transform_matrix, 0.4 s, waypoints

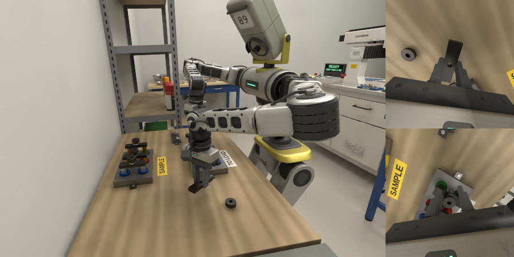R 343 -87 121, 6 -6 -100, -73 -68 -1, 34. L 388 257 57, 0 0 -100, 63 -78 0, 26. Base. Camera 494 814 440, -14 -93 -33, -99 17 -4
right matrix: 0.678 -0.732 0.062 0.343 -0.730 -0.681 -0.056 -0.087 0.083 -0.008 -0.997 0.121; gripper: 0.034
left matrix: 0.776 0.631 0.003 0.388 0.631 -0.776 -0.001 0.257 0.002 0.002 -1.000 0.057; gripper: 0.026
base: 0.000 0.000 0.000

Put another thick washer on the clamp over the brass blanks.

right matrix: 0.871 -0.344 0.352 0.379 -0.319 -0.939 -0.128 -0.164 0.374 -0.001 -0.927 0.091
left matrix: 0.985 0.173 -0.003 0.348 0.173 -0.985 0.003 0.154 -0.003 -0.004 -1.000 0.102; gripper: 0.001
